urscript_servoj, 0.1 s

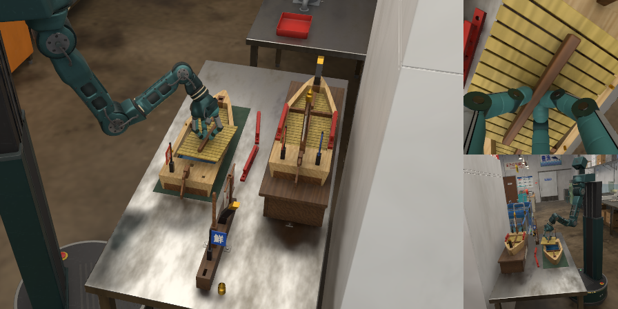R joints -11 16 107 -28 -90 -145, 506 26 128, 3 -3 -100, -84 54 -4, 4, tips 0 -19 151, 5 3 151, -5 3 151. Torso joints 727. Base. Camera 214 -1454 1294, 19 74 -64, 97 -23 2
servoj([-0.1918, 0.2810, 1.8646, -0.4891, -1.5727, -2.5233])
rq_move(248)
set_thumb([0.000, -0.019, 0.151])
set_index([0.005, 0.003, 0.151])
set_middle([-0.005, 0.003, 0.151])
set_torso([0.727])
set_base([0.000, 0.000, 0.0000])

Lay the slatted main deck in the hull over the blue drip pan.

servoj([-0.2578, 0.2676, 1.8108, -0.4585, -1.5401, -2.5019])
rq_move(198)
set_thumb([0.000, 0.008, 0.134])
set_index([-0.029, -0.016, 0.118])
set_middle([0.029, -0.016, 0.119])
